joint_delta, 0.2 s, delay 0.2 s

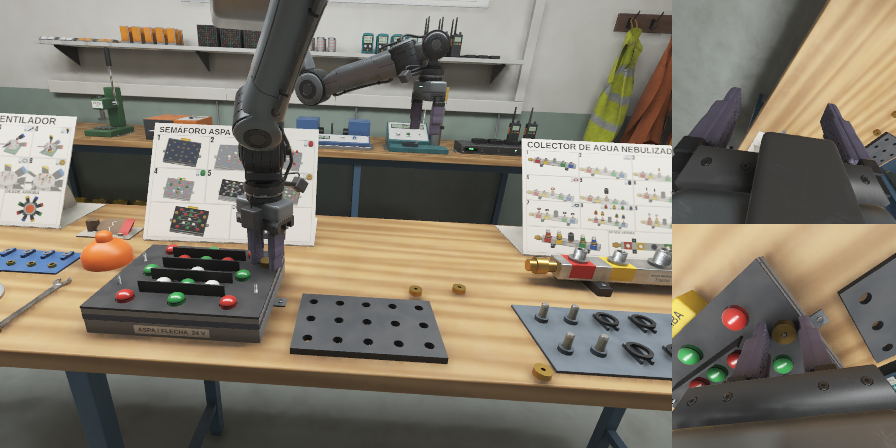R joints -11 79 -93 121 19 -41 -145, -30 -356 68, 0 0 -100, 68 -73 0, 34. L joints 24 -11 -39 89 16 -115 25, 460 -50 271, 0 0 -100, 0 -100 0, 94. Torso joints 689. Base. Camera -104 -979 399, 30 88 -38, 95 -30 4

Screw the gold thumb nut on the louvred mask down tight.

R500501501500499502502466 B500500500
